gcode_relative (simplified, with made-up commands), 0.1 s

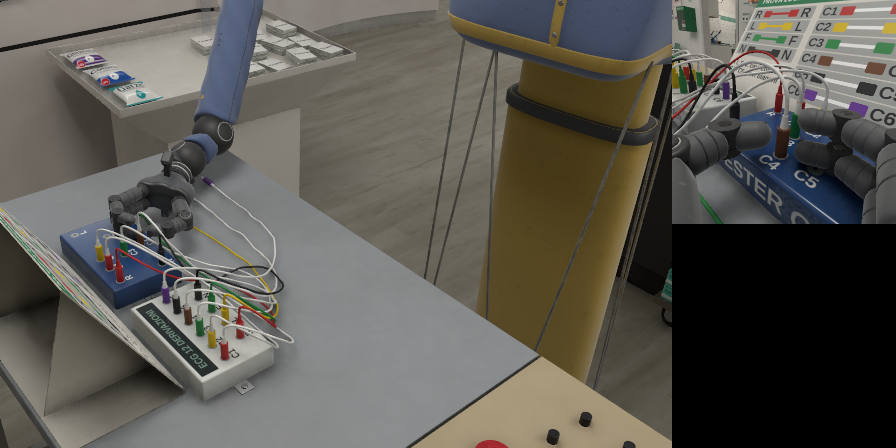R 738 -404 70, 85 53 -3, 53 -84 5, 21, tips 0 -23 159, 15 21 160, -15 21 160. Base. Camera 1382 607 836, -64 -55 -54, -67 75 3

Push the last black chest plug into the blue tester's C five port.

G91 G1 X-3.1 Y-2.1 Z1.1 A0.0 B0.0 C0.0 S20.8
